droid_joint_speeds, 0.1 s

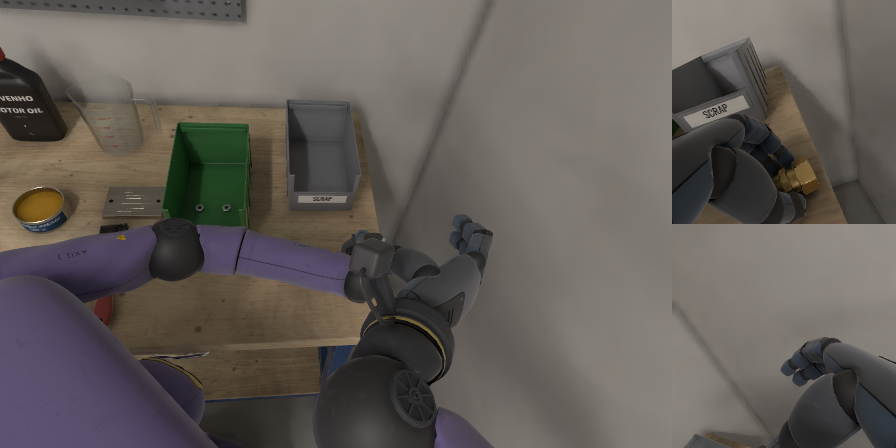R joints 116 44 -66 130 -118 92 -33, 456 -114 1338, 54 70 -46, 77 -63 -5, 83, tips 17 -11 104, 26 92 107, 7 92 107. L joints 77 -9 -86 47 28 -84 126, 646 -5 917, 32 -16 -93, -55 -83 -5, 27, tips 17 -25 106, 26 -67 107, 7 -67 107. Torso joints 361. Camera 210 -172 1669, 50 30 -81, 64 -76 11

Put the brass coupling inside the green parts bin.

[0.00, 0.00, 0.00, 0.00, 0.00, 0.00, 0.00, 0.00, 0.000, 0.000, 0.000, 0.000, 0.000, 0.000, 0.000, 0.000, 0.000, 0.00, 0.00, 0.00, 0.00, 0.00, 0.00, 0.00, 0.72, 0.000, -0.012, 0.000, 0.000, 0.000, 0.000, 0.000, 0.000, 0.000, 0.000]
